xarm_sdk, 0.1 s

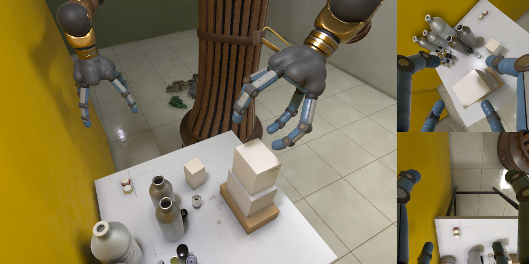R 673 -257 205, 0 0 -100, 0 100 0, 195, tips 0 -110 179, 109 0 179, 0 109 179, -109 0 179. L 767 268 342, 45 -43 -79, -68 -73 1, 118, tips 0 69 179, 68 0 179, 0 -69 179, -68 0 179. Camera 1166 279 696, -66 -26 -71, -34 94 -3
right.set_servo_cartesian([672.6, -256.7, 205.4, -180.0, -0.1, -180.0])
right.set_gripper_position(850)
right.move_thumb(0.0, -109.6, 178.9)
right.move_index(109.4, 0.0, 179.0)
right.move_middle(0.0, 109.4, 179.0)
right.move_ring(-109.4, 0.0, 179.0)
left.set_servo_cartesian([767.5, 268.5, 342.4, 179.1, -38.0, -42.2])
left.set_gripper_position(515)
left.move_thumb(0.0, 69.1, 178.7)
left.move_index(68.2, 0.3, 179.0)
left.move_middle(-0.2, -68.9, 179.2)
left.move_ring(-68.3, 0.2, 178.7)

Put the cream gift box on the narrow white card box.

right.set_servo_cartesian([672.8, -257.1, 205.2, -180.0, -0.1, -180.0])
left.set_servo_cartesian([775.6, 222.8, 349.4, 178.9, -32.1, -40.6])
left.set_gripper_position(512)
left.move_thumb(0.0, 69.3, 178.7)
left.move_index(68.6, 0.3, 179.0)
left.move_middle(-0.2, -68.3, 179.2)
left.move_ring(-67.9, 0.2, 178.8)
